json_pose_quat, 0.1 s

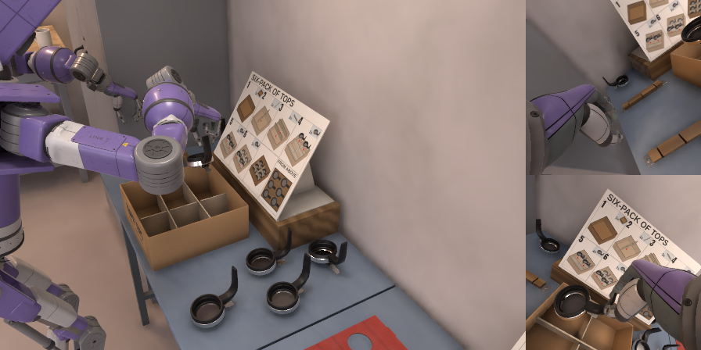R 480 -250 253, 0 0 -100, 97 -25 0, 8, tips 15 30 124, 16 60 126, 6 45 63, -10 43 56. L 464 159 189, 2 -2 -100, -96 29 -3, 22, tips 15 -29 125, 21 -65 125, 4 -66 125, -12 -66 122. Base. Camera -193 -1174 859, 59 61 -54, 72 -69 0
{"right": {"position": [0.480, -0.250, 0.253], "rotation": [0.000, 0.791, 0.612, 0.000], "gripper": 0.008, "thumb": [0.015, 0.030, 0.124], "index": [0.016, 0.060, 0.126], "middle": [0.006, 0.045, 0.063], "ring": [-0.010, 0.043, 0.056]}, "left": {"position": [0.464, 0.159, 0.189], "rotation": [0.002, -0.594, 0.805, -0.016], "gripper": 0.022, "thumb": [0.015, -0.029, 0.125], "index": [0.021, -0.065, 0.125], "middle": [0.004, -0.066, 0.125], "ring": [-0.012, -0.066, 0.122]}, "base": [0.000, 0.000, 0.000]}

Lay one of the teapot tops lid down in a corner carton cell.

{"right": {"position": [0.480, -0.250, 0.251], "gripper": 0.000, "thumb": [0.017, 0.047, 0.119], "index": [0.019, 0.042, 0.118]}, "left": {"thumb": [0.016, -0.028, 0.125], "ring": [-0.013, -0.065, 0.122]}}
